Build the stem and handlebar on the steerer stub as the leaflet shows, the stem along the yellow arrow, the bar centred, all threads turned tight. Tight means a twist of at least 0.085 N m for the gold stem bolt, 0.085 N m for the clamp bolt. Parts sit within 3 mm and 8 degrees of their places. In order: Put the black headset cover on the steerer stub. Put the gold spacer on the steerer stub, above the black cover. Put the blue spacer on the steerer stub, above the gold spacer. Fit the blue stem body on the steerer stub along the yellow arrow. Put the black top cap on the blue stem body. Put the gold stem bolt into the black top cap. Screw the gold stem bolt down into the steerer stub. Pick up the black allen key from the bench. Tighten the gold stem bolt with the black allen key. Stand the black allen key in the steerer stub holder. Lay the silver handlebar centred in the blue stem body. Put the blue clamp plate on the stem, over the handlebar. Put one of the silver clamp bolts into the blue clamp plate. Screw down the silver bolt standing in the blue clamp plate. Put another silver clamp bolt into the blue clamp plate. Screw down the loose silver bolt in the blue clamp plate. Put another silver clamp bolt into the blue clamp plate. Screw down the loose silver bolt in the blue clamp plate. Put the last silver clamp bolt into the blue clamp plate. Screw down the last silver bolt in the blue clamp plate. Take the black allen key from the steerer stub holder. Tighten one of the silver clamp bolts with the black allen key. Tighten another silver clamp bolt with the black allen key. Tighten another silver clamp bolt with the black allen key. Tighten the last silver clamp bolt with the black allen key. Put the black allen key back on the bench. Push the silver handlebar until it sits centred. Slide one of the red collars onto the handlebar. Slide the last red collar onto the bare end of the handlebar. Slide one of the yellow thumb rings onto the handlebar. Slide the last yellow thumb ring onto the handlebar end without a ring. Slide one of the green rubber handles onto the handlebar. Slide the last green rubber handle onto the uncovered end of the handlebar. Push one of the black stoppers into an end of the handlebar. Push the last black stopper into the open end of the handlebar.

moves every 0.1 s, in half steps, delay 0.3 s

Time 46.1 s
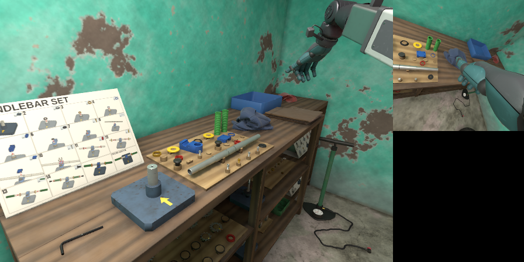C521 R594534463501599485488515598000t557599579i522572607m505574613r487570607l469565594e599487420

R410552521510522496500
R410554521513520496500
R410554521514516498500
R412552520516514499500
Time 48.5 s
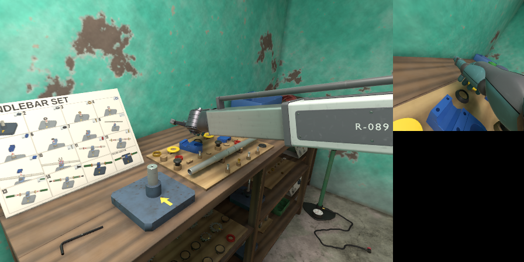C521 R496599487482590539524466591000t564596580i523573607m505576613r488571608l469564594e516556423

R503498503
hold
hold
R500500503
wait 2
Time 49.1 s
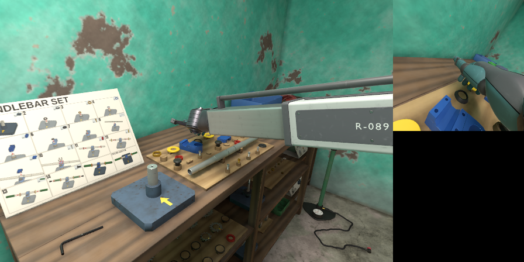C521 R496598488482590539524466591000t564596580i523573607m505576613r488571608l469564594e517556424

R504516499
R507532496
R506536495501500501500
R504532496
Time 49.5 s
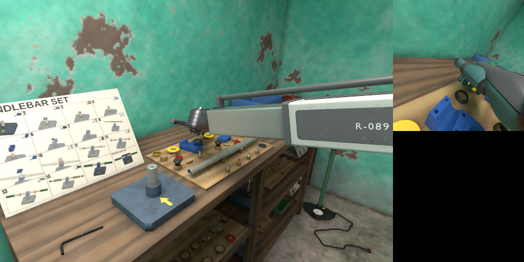C521 R496600488482590539524466591000t564596580i523573607m505576613r488571608l469564594e517557424

R504524499499500501500
R503518500
R501518501
Ri500503501m500503501r499502502l500502501
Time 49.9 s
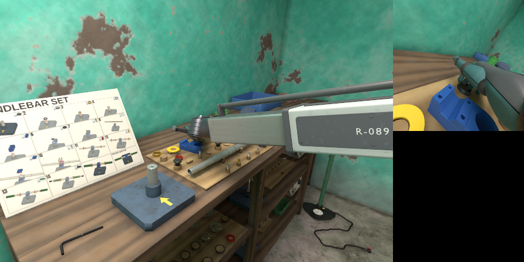C521 R497605487481590540524465591000t564596580i523573607m505576613r488572607l469564594e518562423

R500518500497502500500m500503502r498501503
R500518497i500505501m500506503r498504503l499504501
R500518497497502500500m501506503r498504504
R500518497497502500500i500505501m501508502r497505503l499504501
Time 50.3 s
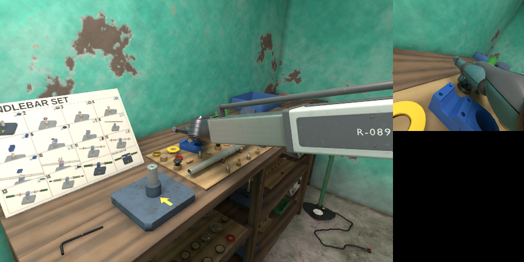C521 R497606486483590540524464590000t564596580i523576608m505578613r488574607l469566595e517563422

R501518499496502498500i500504501m501508502r497505503l500504501
R501516499i500506501m500509501r496507503l500505501
R501516499496502501500m500509501r496506503
R501516499496502501500i501506500m500511501r496508503l499505500
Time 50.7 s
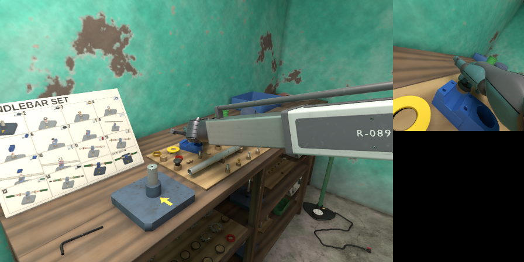C521 R496606484486590541524463590000t564596580i523581609m505586615r488581610l468570596e515564420

R500516497496502498500m501509500r496507502
R501514499m501507500
R501512501496500501500
R501508504m501503500r497499500
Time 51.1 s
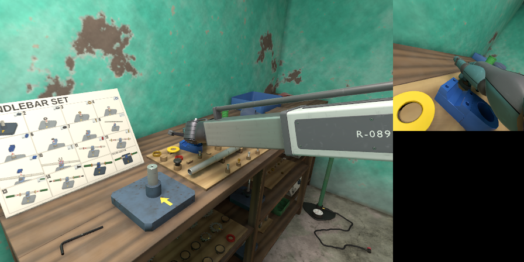C521 R496607483489591541524463590000t564596580i523587609m504595616r486591612l468576596e514564419

R503502506m501501500r497497500
R503494506m501500500r498496500
R504486504r498496500
R503480503m502501500r499496500
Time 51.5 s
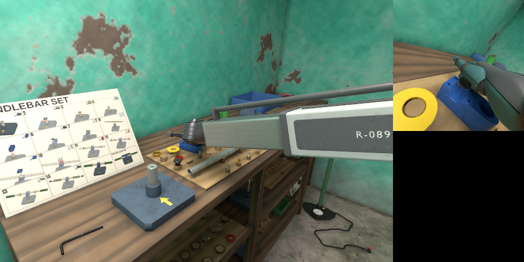C521 R496607482490591540524463590000t564596580i524588609m504596616r485592612l467576596e513564419

Rm501500500r501497500
Rm500497500r502499499
Rr502500499
hold
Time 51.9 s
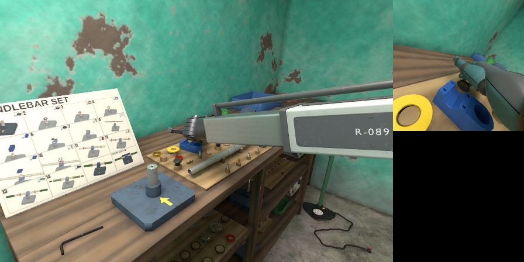C521 R496604483489591539524464590000t564596580i524588609m506596616r484588612l467576596e514561419

Rm499499500r501500500
hold
hold
R500500500
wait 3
R502480511501498504500i499489499m500488498r501489498l501491499
R505464520500496508500i499495500m500495500r500495500l500496500
R508478520500496508500t499500500i499495499m500494499r500495499l501496499
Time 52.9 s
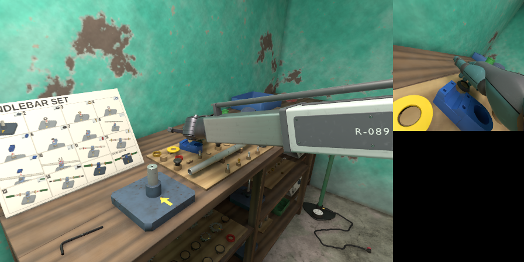C521 R496604483489591539524464590000t564596580i524588609m504593616r486587611l467576596e514561419

R507500516500498508500t497501500i500494499m500493498r500494499l501496499
R504506510i500493498
Rt495502499i500492498m500492498r501493498l501495499
Rt495502499i500493498m500493498r501494498l500496499
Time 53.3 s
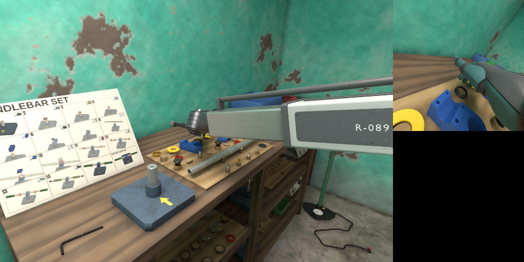C521 R497600486483591539524466591000t564596580i523581609m504586615r487580610l468571595e517557422

Rt495502499r500495498
R501502501t505498501i500501500m500499500r500499500
R501516501l500499500
R501528501
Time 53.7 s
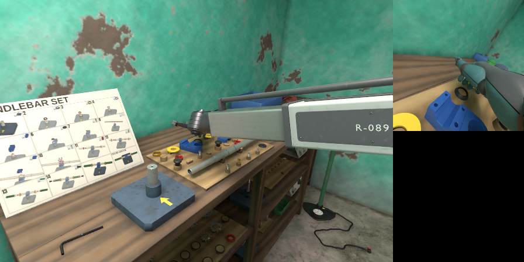C521 R497600487482590539525466591000t558598579i523572606m504576613r488571608l469565594e518557423

R501528501
R501522501
R501518501
R501520501
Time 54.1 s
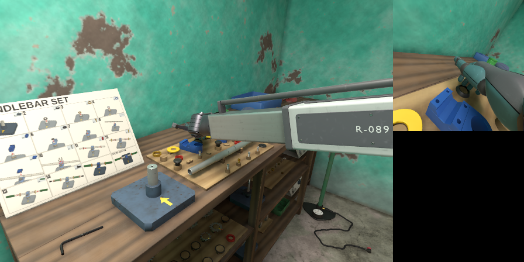C521 R497603487482590539524466591000t564596580i523573607m504575613r487571608l469564594e518560423

R501520501r499499501
Ri500503501m500503501r499501502l500503501
R500520500m500503501r499501502
R499520499497502500500i500505502m500506502r498504503l500504501
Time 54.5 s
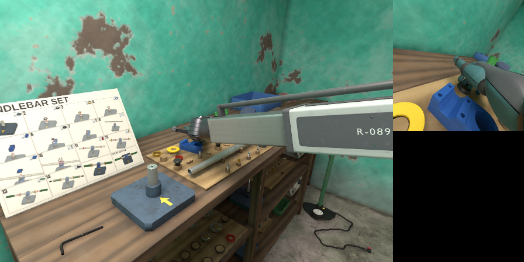C521 R497606486483590540524465590000t564596580i523574607m505577613r488573607l469564594e517563422

R500518497m500507503r498504504
R500518497496502501500i500505501m500508503r497505504l499504501
R500518497496502501500i500504501m500508502r497505504l499504501
R500518497497502500500i500505501m500509502r497506504l499505501
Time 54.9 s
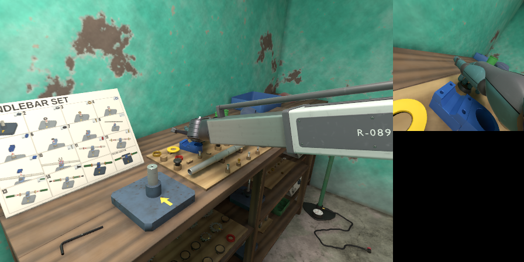C521 R497606486484590540524464590000t564596580i523577608m505580613r488576607l469567595e516563422

R501518499496502498500i500505500m501509501r497506503l499504500
R500518500i501506500m501510500r496508503l499505500
R500518500496502501500m501508500r496507502
R501516499496502501500
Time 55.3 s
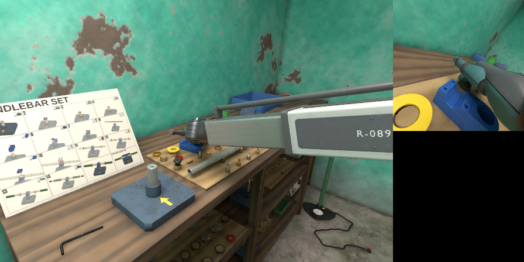C521 R496606484488590541524462590000t564596580i523583610m504590616r487584611l468572596e514564420

Rm501504500
R503510503i500501500
R503502506m501501500r498497501
R503494506m501500500
